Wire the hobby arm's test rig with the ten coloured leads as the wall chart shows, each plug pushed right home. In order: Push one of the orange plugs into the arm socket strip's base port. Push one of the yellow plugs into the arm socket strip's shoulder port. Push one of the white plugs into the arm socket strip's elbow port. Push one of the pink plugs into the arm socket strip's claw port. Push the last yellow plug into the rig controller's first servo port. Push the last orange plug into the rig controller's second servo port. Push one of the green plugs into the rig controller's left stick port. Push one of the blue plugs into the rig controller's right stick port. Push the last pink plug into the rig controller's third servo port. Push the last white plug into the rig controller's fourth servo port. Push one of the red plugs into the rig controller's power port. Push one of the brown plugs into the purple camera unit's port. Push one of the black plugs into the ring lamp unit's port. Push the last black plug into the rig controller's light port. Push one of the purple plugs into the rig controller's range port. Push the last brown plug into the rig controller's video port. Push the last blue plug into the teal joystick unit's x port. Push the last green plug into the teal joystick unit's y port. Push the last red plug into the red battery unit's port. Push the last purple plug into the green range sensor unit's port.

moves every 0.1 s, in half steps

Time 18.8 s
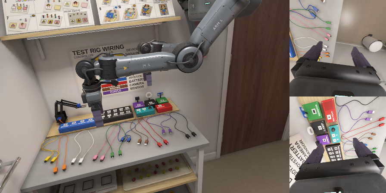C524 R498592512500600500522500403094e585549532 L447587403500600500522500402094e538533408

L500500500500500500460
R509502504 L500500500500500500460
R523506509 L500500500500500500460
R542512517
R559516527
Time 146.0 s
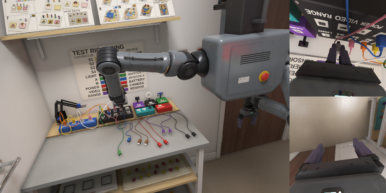C524 R661684501500600500402500481094e666615412 L444634526482561577403500478015e462532424

L500512500
L500510500
L500510500
L500512500
L500512500
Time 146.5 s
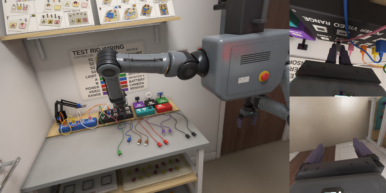C524 R661684501500600500402500481094e666615412 L444637526482561577403500478015e462535425

L500512500
L500514500
L500516500
L500520500
L500524500
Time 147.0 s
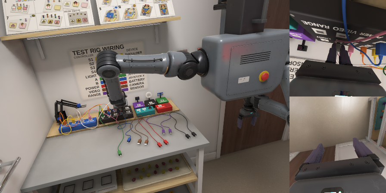C524 R661684501500600500402500481094e666615412 L444638526482560578402500478015e461536425

L500516500
L500502500
hold
L500500500
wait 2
L500500500500500500513
hold
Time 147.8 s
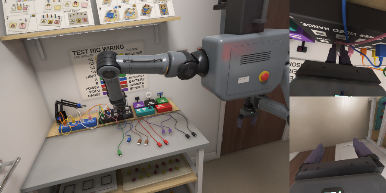C524 R661684501500600500402500481094e666615412 L444639526482561577403500478015e461537426

hold
hold
hold
hold
L502498498
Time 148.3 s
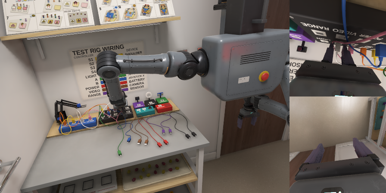C524 R661684501500600500402500481094e666615412 L444639526482561577403500478028e461537426

L502482490
L507464476498500498500
L517450458492498498500
L527446443482498496503
L538460437474498493503
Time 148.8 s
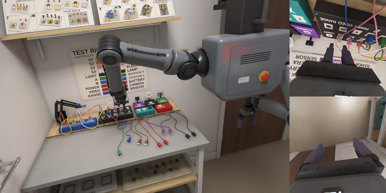C524 R661684501500600500402500481094e666615412 L449627516483569571403500476028e466522421

L546478435466496491500
L550486435464494491500
L550488435464496491500e536434509
L550490435462496489500
L548490437462496489500
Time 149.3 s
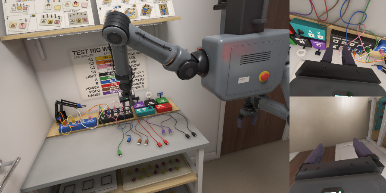C524 R661684501500600500402500481094e666615412 L462624498487589543404500472031e476503421

L543490441466496489500
L539492447470496489503
L533494457474496491500
L525494467480498494500e508490504
L517496478488498496500e500502492
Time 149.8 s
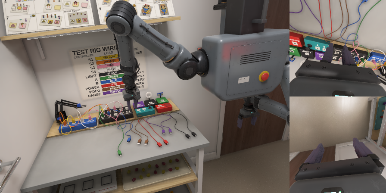C524 R661684501500600500402500481094e666615412 L471621486493597521405500469033e482495424

L510498486492498498500e496506490
hold
hold
hold
hold
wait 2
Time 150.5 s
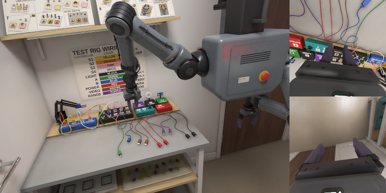C524 R661684501500600500402500481094e666615412 L472621485493598519405499468034e481496423

R500494500 L500496500
R500486500e500488500 L500486500e500486500
R500478500e502476500 L500476500e498476500
R500470500e502466500 L500470500e498468500
R500464500e500462500 L500464500e500464500
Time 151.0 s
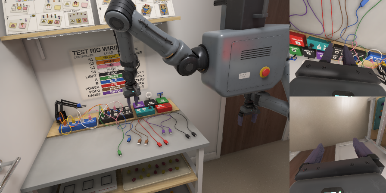C524 R661678501500600500402500481094e666610412 L472615485493598519405499468034e481491422

R500456500e498460500 L500456500e504456498
R500448500e496458498 L500448500e508452496
R500452500e498458500 L500454500e504456498
R500458500e498458500 L500458500e500458498
R500460500e500460500 L500460500e500460500
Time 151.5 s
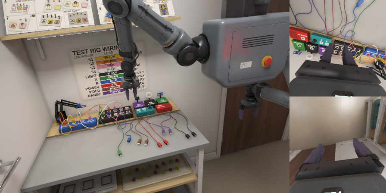C524 R661665501500600500402500481094e665599412 L472602485493598519405499468034e482479422

R500462500e500460500 L500462500e500462500
R500462500e500460500 L500462500e500460500
R500458500e500460500 L500458500e500458500
R500460500e500460500 L500460500e500460500
R500464500e500462500 L500462500e498462500
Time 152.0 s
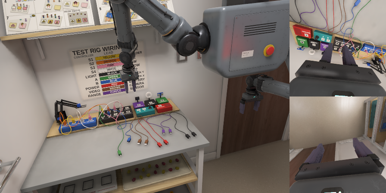C524 R661654501500600500402500481094e665587412 L472591485493598519405499468034e483467422

R500460500e500460500 L500460500e500460500
R500460500e500460500 L500460500e500460500
R500462500e500460500 L500462500e498462500
R500460500e500460500 L500460500e500460500
R500460500e502460500 L500460500e500460500
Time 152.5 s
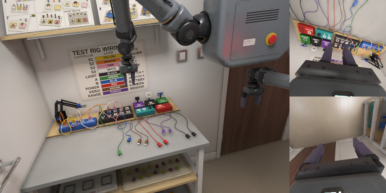C524 R661643501500600500402500481094e665576412 L472580485493598519405499468034e483456422

R500460500e500460500 L500460500e500460500
R500460500e500460500 L500460500e500460500
R500460500e500460500 L500460500e500460500
R500460500e500460500 L500460500e500460500
R500462500e500460500 L500462500e498460500
